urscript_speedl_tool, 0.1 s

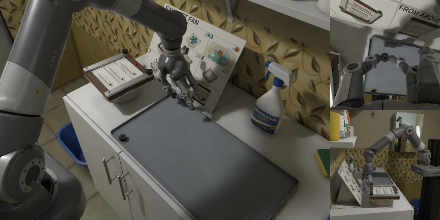R 25 738 826, 5 100 -4, 81 -6 -59, 21, tips 0 -23 176, 30 104 173, 0 21 178, -30 98 174. Camera 809, -1 71 70, 100 2 0

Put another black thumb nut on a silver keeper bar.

speedl(in_tool([0.000, 0.000, 0.000, 0.00, 0.00, 0.00]), a=5)
rq_move(245)
set_thumb([0.000, 0.000, 0.000])
set_index([0.000, 0.000, 0.000])
set_middle([0.000, 0.000, 0.000])
set_ring([0.000, 0.000, 0.000])
